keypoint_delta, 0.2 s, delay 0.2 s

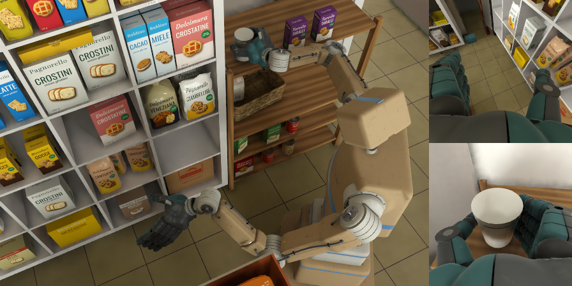R 87 1318 1428, -47 36 80, 86 1 51, 76, tips 0 -58 180, 43 44 184, 14 44 184, -14 44 184, -43 44 184. L -289 1465 650, -83 56 -1, -1 -1 100, 156, tips 0 97 180, 43 -93 183, 14 -93 183, -14 -93 183, -43 -93 183. Camera 1925, -3 83 56, 100 4 0

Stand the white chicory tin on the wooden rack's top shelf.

R500506500512501506486501492t500518499i500493499m500492499r500493499l500493499 L499500500501500500501500500
